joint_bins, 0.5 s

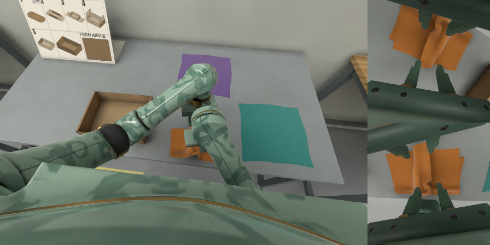R joints 7 -3 -43 117 52 -147 84, 312 -28 867, 17 1 -99, 25 -97 3, 34. L joints 37 -2 -48 85 89 -146 -53, 391 -6 866, -13 -1 -99, -25 97 2, 34. Torso joints 384. Base. Head 7 63. Camera 113 7 1400, 45 5 -89, 12 -99 0

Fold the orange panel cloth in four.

138 142 134 130 169 113 77 94 128 149 115 152 129 145 198 94 128 128 128 128 128 128
